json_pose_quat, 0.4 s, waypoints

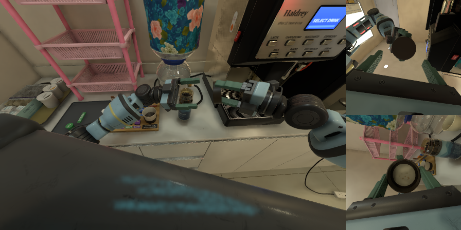R 430 -55 296, 36 92 -16, 30 -28 -91, 76. L 428 25 279, -1 -97 25, 95 7 29, 100. Base. Head 15 49. Camera 83 19 541, 64 17 -75, 25 -97 0
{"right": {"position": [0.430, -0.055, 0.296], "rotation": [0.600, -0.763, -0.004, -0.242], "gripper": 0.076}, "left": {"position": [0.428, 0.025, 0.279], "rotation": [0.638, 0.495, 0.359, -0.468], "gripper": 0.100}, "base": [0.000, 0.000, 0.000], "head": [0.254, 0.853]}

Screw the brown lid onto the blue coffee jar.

{"right": {"position": [0.428, -0.056, 0.302], "rotation": [0.616, -0.750, 0.001, -0.241], "gripper": 0.066}, "left": {"position": [0.428, 0.026, 0.279]}, "head": [0.257, 0.852]}
